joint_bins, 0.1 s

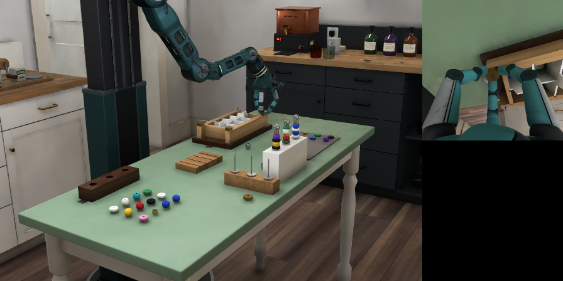R joints -74 27 75 -20 -67 -149, 253 479 80, 0 -1 -100, -71 -71 1, 21, tips 0 -19 151, 17 10 151, -16 9 152. Torso joints 762. Base. Camera 1352 -1413 644, -56 77 -30, 81 58 -2

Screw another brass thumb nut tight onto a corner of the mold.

123 136 113 107 109 175 8 128 127 129 129 129 129 127 128 129 128 128 128 128
